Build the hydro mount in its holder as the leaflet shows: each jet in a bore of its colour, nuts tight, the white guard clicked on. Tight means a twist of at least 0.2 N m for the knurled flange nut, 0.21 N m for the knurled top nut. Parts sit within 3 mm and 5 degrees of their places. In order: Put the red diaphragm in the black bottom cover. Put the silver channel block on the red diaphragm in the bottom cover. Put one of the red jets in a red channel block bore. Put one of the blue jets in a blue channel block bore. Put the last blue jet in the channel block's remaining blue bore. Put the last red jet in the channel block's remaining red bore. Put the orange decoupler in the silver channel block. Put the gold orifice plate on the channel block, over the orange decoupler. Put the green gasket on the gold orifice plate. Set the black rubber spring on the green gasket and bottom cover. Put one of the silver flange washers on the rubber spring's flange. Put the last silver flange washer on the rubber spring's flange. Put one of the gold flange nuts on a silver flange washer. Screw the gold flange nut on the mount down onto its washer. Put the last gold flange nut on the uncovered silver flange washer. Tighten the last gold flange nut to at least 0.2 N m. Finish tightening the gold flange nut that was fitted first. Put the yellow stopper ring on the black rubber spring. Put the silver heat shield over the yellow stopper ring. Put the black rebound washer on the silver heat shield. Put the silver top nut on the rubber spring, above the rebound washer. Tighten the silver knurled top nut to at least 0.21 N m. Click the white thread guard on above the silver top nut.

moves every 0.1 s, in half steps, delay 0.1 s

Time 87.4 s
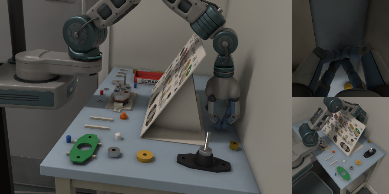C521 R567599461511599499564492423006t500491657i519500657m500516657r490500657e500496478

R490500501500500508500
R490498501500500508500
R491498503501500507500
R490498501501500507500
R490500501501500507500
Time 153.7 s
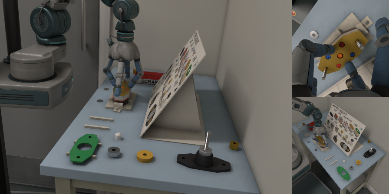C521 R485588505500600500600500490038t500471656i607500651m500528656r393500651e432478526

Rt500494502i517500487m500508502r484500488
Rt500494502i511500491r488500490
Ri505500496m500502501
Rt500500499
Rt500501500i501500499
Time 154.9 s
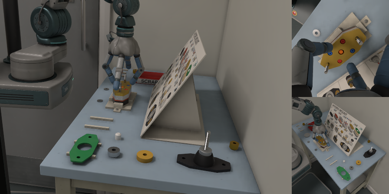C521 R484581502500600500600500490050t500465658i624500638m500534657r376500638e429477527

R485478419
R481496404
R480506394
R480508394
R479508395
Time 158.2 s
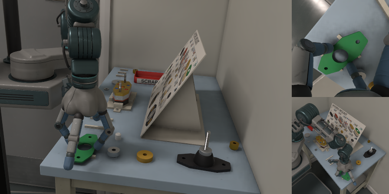C521 R468599416500600500600500491047t500467657i621500641m500533657r378500640e452494474

Rt500505499r503500503
Rt500505499i495500504m500493498r502500502
Rt500506498i495500504m500492497r503500502
Rt500506498i495500504m500491497r502500501
Rt500506498i495500503m500491497r502500501
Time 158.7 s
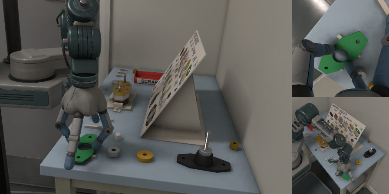C521 R468599416500600500600500491038t500472656i614500646m500529656r384500645e452494474

Rm500490496r505500504
Rt500507498i496500502m500489496r507500505
R501498501i496500502m500488495r507500505
R501492501t500508497i496500503m500486495r503500502
R501480504t500509496i496500503m500485494r503500502
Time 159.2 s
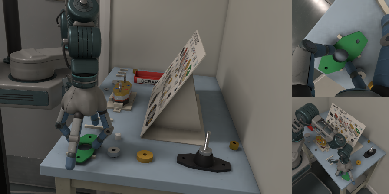C521 R468598416500600500600500491038t500472656i608500650m500528656r391500650e452493474

R501470507
R504464518t500511496i496500502m500483493r503500502
R508466531i496500502m500482492r503500502
R511470548t500512495i496500502m500480491
R515474561i496500502r502500501
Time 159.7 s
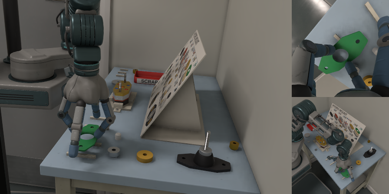C521 R469591421500600500600500491038t500472656i603500653m500529656r394500652e450488482

R518474572
R520474584i497500502r502500501
R522472591
R523470598i498500501r503500501
R524468602
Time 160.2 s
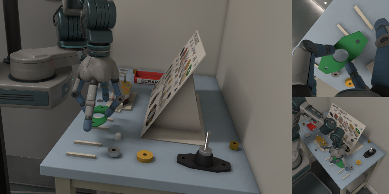C521 R473584440500600499600500491038t500472656i599500656m500529656r396500653e447482496

R526468606r503500501
R526472606r504500502
R526478606
R526486606
R527490608
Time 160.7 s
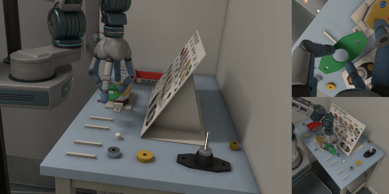C521 R480577470500600499600500491038t500472656i597500656m500529656r402500655e437477519

R526494606
R526496604
R522496591
R519496571
R512498544
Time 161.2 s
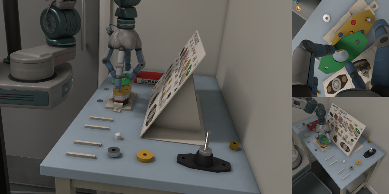C521 R486575496500600499600500491038t500472656i597500656m500529656r402500656e430476527

R505500520
hold
hold
hold
R494500508
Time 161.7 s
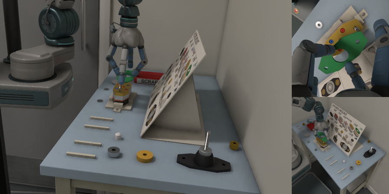C521 R488575501500600500600500491038t500472656i597500656m500529656r402500656e430476527

R487502518
R484506521
R487510518
R493514510
R499516504
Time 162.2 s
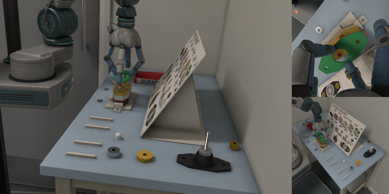C521 R485576504500600500600500491038t500472656i597500656m500529656r402500656e427475529

R500518500
R500518500
R500518500
R500518500
R500518500
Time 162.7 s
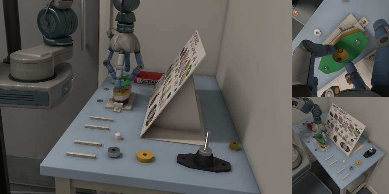C521 R485581505500600500600500491038t500472656i597500656m500529656r402500656e429476528

R499516499
hold
R500502500
hold
R500500500
